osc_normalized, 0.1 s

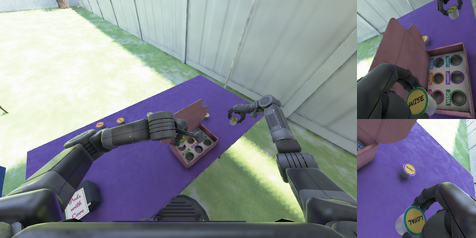R 578 -362 869, 0 0 -100, 74 68 0, 38, tips 17 19 124, 23 72 125, 6 71 125, -10 43 56, -22 42 51. L 353 -10 997, -5 -1 -100, -94 35 4, 39, tips 15 -20 124, 24 -74 125, 6 -74 125, -10 -43 56, -22 -42 51. Base. Head 0 49. Camera 73 -2 1452, 66 0 -75, 0 -100 0

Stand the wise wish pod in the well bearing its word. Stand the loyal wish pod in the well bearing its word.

[0.000, 0.000, 0.000, 0.000, 0.000, 0.000, 0.51, 0.000, 0.000, 0.000, 0.000, 0.000, 0.000, 0.000, 0.000, 0.000, 0.000, 0.000, 0.000, 0.000, 0.000, 0.000, 0.013, -0.069, -0.125, 0.009, -0.014, 0.055, 0.51, 0.000, 0.000, 0.000, 0.000, 0.000, 0.000, 0.000, 0.000, 0.000, 0.000, 0.000, 0.000, 0.000, 0.000, 0.000, 0.000, 0.000, 0.000, 0.000, 0.000]
